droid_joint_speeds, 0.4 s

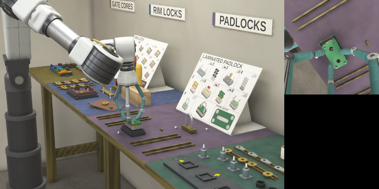R joints 45 52 -75 132 53 -90 128, 410 -165 60, 6 2 -100, 60 -80 2, 42, tips 0 -27 198, 26 16 199, -23 10 198. Torso joints 496. Base. Camera -129 -1791 628, 33 91 -26, 94 -34 -1

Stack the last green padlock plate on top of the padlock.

[0.00, 0.00, 0.00, -0.01, 0.00, 0.00, 0.00, 0.67, 0.000, -0.030, 0.002, 0.030, 0.018, 0.004, -0.031, 0.019, 0.004, 0.000, 0.000, 0.000, 0.000]
